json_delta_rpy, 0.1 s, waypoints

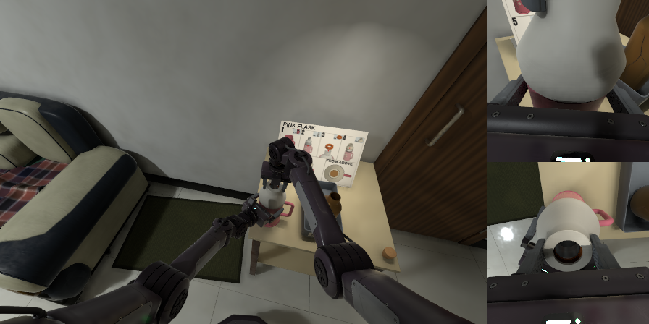R 602 -91 242, 0 0 -100, -15 -99 0, 62. L 597 -87 139, 70 -65 -31, -68 -73 0, 105. Base. Camera 136 4 904, 67 4 -74, 5 -100 0

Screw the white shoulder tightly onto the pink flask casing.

{"right": {"position": {"x": -0.1, "y": -0.4, "z": 0.9}, "rotation": {"roll": -0.2, "pitch": 0.0, "yaw": -25.6}, "grip": 0.47}, "left": {"position": {"x": 1.7, "y": 1.1, "z": -0.1}, "rotation": {"roll": -0.2, "pitch": 0.3, "yaw": 0.6}, "grip": 0.85}, "base": {"forward": 0.0, "left": -0.1, "turn_left": 0.0}}
